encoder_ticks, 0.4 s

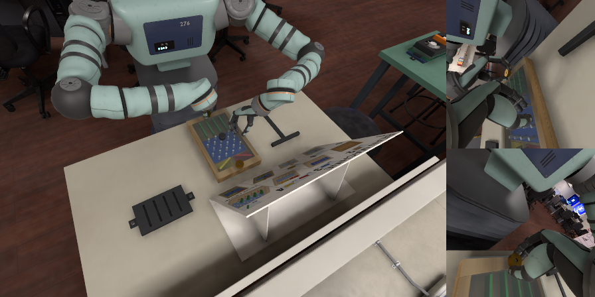R joints 99 36 -84 108 139 -69 -45, 337 43 50, -1 0 -100, -81 59 0, 19, tips 10 22 104, 19 53 106, 3 53 105. L joints 62 57 -43 111 131 -94 -61, 453 120 49, 29 -21 -93, 77 63 10, 14, tips 12 -26 105, 18 -52 105, 4 -52 105. Torso joints 151. Base. Camera 868 -126 653, -51 23 -83, 35 93 4
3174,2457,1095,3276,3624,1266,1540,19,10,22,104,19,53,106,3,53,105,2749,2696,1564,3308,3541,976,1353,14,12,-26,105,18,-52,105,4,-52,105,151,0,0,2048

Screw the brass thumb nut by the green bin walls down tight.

3202,2515,1048,3361,3473,1456,1729,3,17,45,96,17,37,99,3,46,102,2745,2694,1563,3304,3534,976,1349,16,12,-26,105,19,-58,107,4,-52,105,150,0,0,2048
